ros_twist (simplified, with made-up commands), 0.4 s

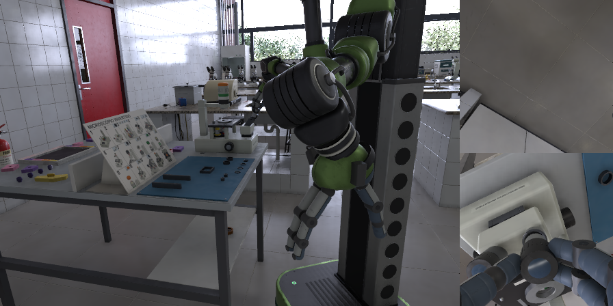R 168 -554 220, 41 -13 -90, 69 69 22, 20, tips 0 -19 144, 12 19 146, -12 18 146. L 443 594 175, 0 0 -100, -100 0 0, 126, tips 0 75 145, 12 -74 147, -12 -74 147. Base. Camera 706 968 438, -24 -93 -27, -97 26 -4

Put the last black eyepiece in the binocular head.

right_twist: {linear: {x: 0.008, y: -0.007, z: -0.019}, angular: {x: -0.01, y: -0.03, z: 0.00}}
right_gripper: {position: 0.005}
right_thumb: {thumb_x: 0.000, thumb_y: 0.000, thumb_z: 0.000}
right_index: {index_x: 0.000, index_y: 0.000, index_z: 0.000}
right_middle: {middle_x: 0.000, middle_y: 0.000, middle_z: 0.000}
left_twist: {linear: {x: 0.000, y: 0.000, z: 0.000}, angular: {x: 0.00, y: 0.00, z: 0.00}}
left_gripper: {position: 0.126}
left_thumb: {thumb_x: 0.000, thumb_y: 0.000, thumb_z: 0.000}
left_index: {index_x: 0.000, index_y: 0.000, index_z: 0.000}
left_middle: {middle_x: 0.000, middle_y: 0.000, middle_z: 0.000}
cmd_vel: {linear: {x: 0.000, y: 0.000}, angular: {z: 0.000}}
